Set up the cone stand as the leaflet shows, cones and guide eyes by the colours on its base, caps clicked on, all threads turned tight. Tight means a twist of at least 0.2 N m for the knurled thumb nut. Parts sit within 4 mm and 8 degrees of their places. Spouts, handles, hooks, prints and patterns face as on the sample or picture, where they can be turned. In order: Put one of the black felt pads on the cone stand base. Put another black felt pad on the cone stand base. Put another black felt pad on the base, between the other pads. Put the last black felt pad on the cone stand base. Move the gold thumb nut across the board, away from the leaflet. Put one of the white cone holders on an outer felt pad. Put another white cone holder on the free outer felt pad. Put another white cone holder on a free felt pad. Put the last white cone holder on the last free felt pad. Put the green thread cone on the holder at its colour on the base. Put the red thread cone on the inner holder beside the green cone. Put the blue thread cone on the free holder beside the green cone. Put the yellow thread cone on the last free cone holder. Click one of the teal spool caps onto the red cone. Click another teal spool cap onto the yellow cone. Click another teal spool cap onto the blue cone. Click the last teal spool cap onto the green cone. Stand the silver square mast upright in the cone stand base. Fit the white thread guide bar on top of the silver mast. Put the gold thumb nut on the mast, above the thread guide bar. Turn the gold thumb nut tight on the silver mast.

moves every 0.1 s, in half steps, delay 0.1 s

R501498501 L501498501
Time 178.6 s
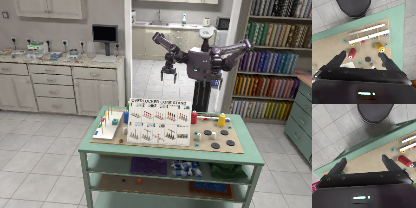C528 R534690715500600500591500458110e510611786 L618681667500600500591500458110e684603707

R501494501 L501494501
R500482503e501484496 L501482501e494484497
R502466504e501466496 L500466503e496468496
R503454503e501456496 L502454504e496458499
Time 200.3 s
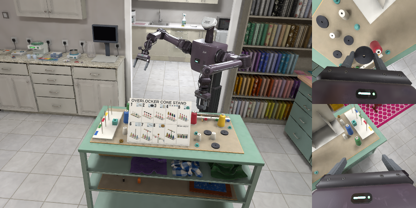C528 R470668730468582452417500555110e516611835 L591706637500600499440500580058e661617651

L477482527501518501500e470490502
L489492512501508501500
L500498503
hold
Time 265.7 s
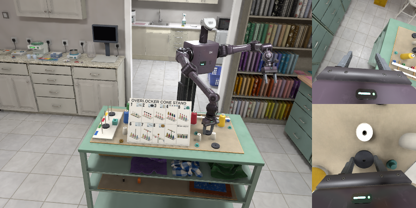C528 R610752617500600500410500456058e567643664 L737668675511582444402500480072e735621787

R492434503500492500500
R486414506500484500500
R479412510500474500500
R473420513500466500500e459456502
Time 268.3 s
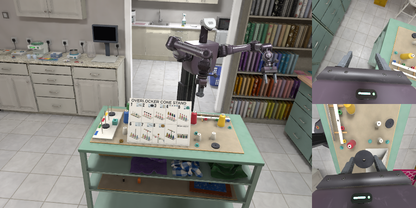C528 R588677625500600500502500400058e535598679 L736668675511582444402500480072e735621787

B489478494
B484467490
B480458487
B476452484
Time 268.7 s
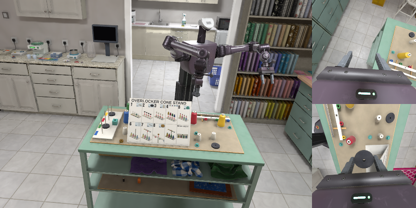C528 R573677626499600500500500400058e517599681 L723669672510582443402500483072e720621783

B473447483
B472444482
B472444483
B473447483
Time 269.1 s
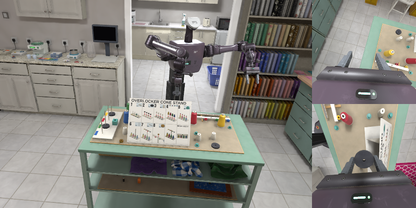C528 R537677628500600500494500400058e485598686 L689668666507582443401500488072e693621778

B475451484
B478457486
B483465489
B488475492
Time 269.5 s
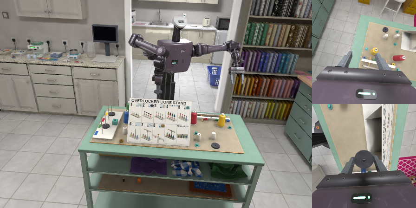C528 R503677632500600500489500401058e459598691 L657668662505582443400501493072e671621774

B493486495
B497494498
B497492498
B494481495
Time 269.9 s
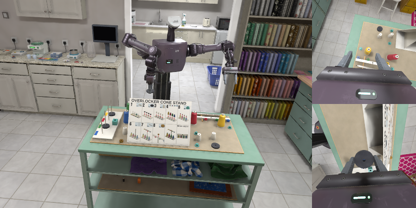C528 R498677633500600500488500401058e453598693 L653668662504582443400500494072e665622773

B489469491
B485458488
B481450486
B479445484
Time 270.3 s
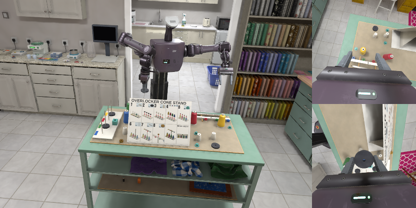C528 R478677635500600500485500401058e431599697 L633668659502582443400500497072e647621769

B479443484
B479443484
B480445484
B481449485
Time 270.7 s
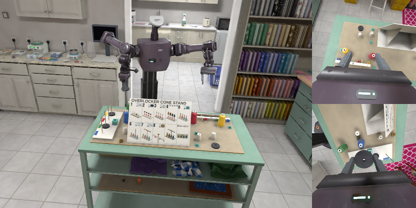C528 R443677639500600500480500402058e400598703 L599668655499582443400500502072e619621765

B483455487
B486462489
B490472491
B494483495
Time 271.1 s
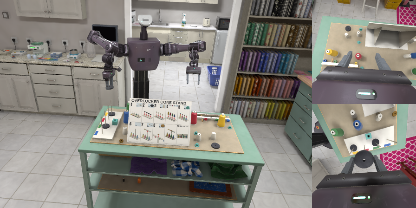C528 R417677644500600500476500403058e379598708 L573668654497582443400501506072e600621763

hold
hold
hold
hold
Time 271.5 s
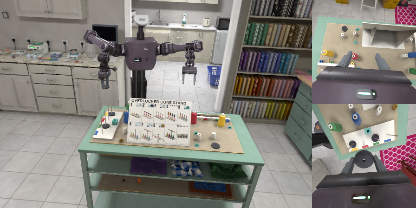C528 R415677644500600500476500403058e378598709 L571669653496582443400500506072e598622763

hold
hold
hold
hold
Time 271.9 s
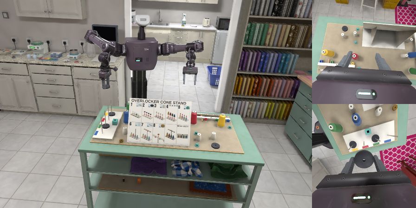C528 R414677644500600500476500403058e377598709 L570668654497582443400500506072e598621763

hold
hold
R500514503500506500500
R500532503500512500500
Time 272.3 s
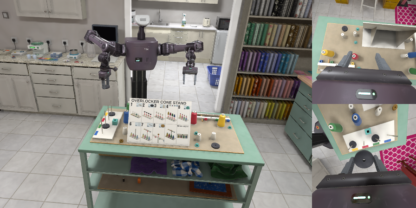C528 R415677644500600500475500403058e377599709 L571668653496582443400500506072e598621763

R500560503500520500500
R501582501500530500500
R503594500500534500500
R503594500499534499500
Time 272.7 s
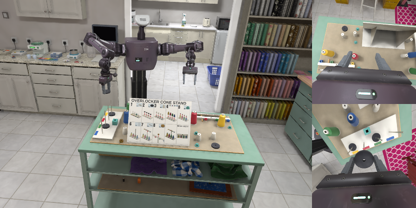C528 R415692644500600500458500409058e376607705 L571668653497582443400500506072e598621763

R503582503499524499500
R500564503500512500500
R500538503500506500500
R500518503e503518491
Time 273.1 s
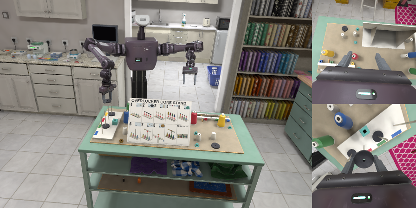C528 R416709644500600501445500417058e376614702 L571668653497582443400500506072e598621763

Re500516494
hold
hold
hold
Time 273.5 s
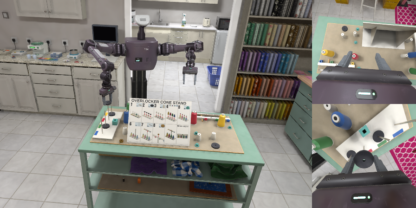C528 R416710644500600500444500417058e375616701 L571668653496582443400500506072e598621763

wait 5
R501502501
R503508500497500500500
R501510501
R500510503
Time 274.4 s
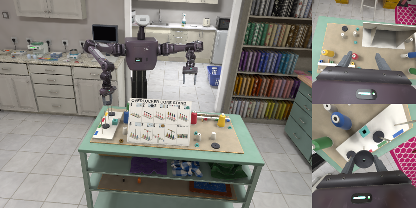C528 R416712643500600499444499417058e375616701 L571668653496582443400500506072e598621763

R499512501
R499512501
R499514501
R500516503
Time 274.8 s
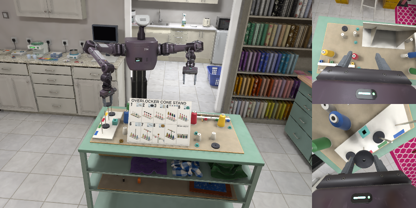C528 R416715643500600499444499417058e376618701 L571668653496582443400500506072e598621763

R500510503
hold
hold
R499502501499500499496
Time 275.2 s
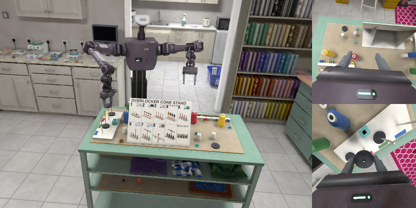C528 R416717643500600499444499417058e376618700 L571668653496582443400500506072e598621763

R499508501497500494509e489518503
R500514503494500489500e476526511
R500522503488500483500e464532521
R499528501485500478500e454536531
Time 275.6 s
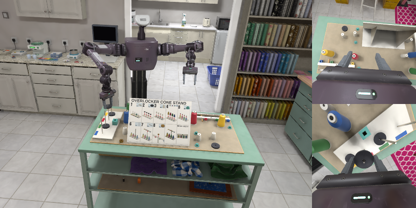C528 R416721643510599493444500417058e370623704 L571668653496582443400500506072e598621763

R499534501481500474500e447540541
R501534501479500472500
R501534501481500471500
R499542501484500476497
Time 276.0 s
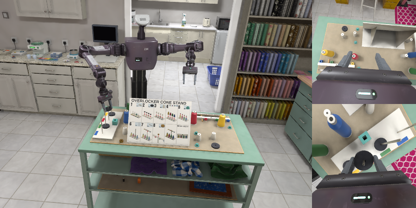C528 R416729643530593479444500417057e359631713 L571668654497582443400500506072e598621763

R499548501488500483500
R501556501498500496500
R500560503504500507509
R500552503
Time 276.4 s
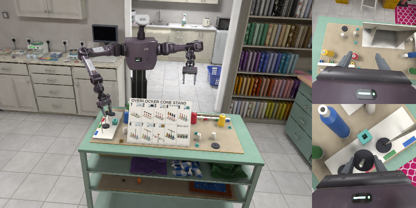C528 R416740643532592478444500417054e359636712 L571668653497582443400500506072e598621762

R499542501500500503497
R499528504
R500516503500500500517
R500508503
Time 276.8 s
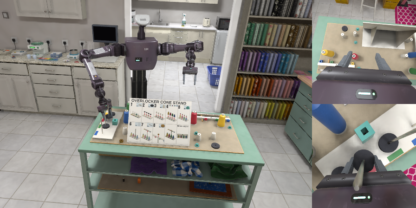C528 R416747643531593479444500417056e362639710 L571668653497582443400500506072e598621763

R500502500
hold
hold
hold
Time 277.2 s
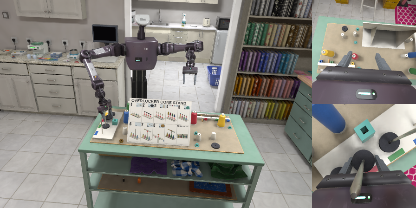C528 R416748643531593479444500417071e362639710 L571668653497582443400500506072e598621763

hold
hold
hold
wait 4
R500484503
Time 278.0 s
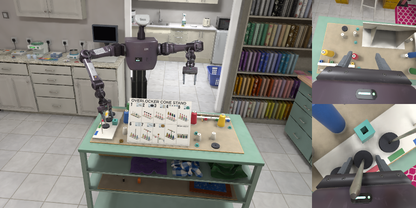C528 R416748643531593479444500417071e362639710 L571668653497582443400500506072e598621763

R500464503
R499438501
R500418503
R500406503
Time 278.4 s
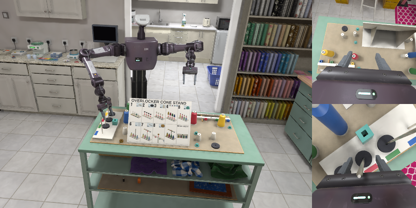C528 R416738643531593479444499417071e358635714 L571668653497582443400500506072e598621763

R500402503
R500400503
R501398501
R501400501
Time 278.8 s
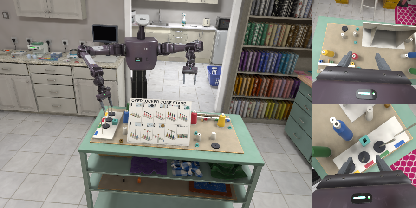C528 R416716643531593478444499417071e355630719 L571668653497582443400500506072e598621763

R502400504
R500400503e504470501
R500400503
R501404501
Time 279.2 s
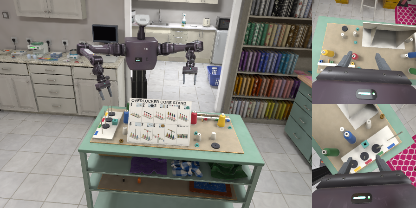C528 R416694643531593478444499417071e354624721 L571668653497582443400500506072e598622762

R501412501
R500434503
R500458503
R499478501
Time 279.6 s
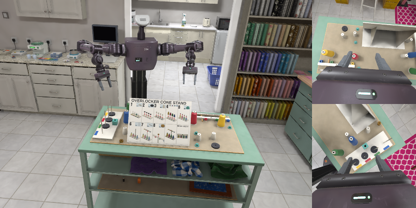C528 R416677643531593479444499417071e355620721 L571668653497582443400500506072e598621762

hold
hold
hold
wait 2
B503505504
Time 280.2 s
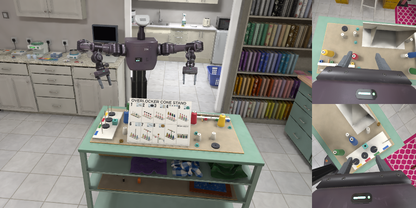C528 R416676643531593479444500417071e356620720 L571668653497582443400500506072e598621762

B508515512
B514525522
B518535530
R516498501 B523543536
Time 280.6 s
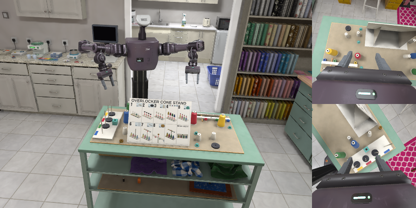C528 R430676638533592480448500414071e371620710 L584668656500582442400501501072e610622767

B526550541
B528554545
B528556547
B528556548
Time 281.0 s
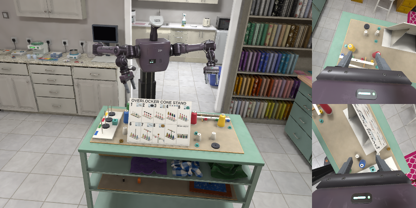C528 R476676628534593485460500408071e408620691 L627669665507582443401500488072e638622780

B528555547
B526552544
B524547539
B521540533
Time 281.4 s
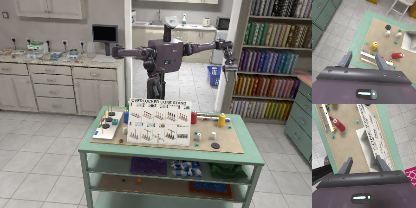C528 R530676624536593490475500403071e447620678 L673669685515582445404500473072e663621797

R493498502 B516531526
B511521518
B506510510
B504504505
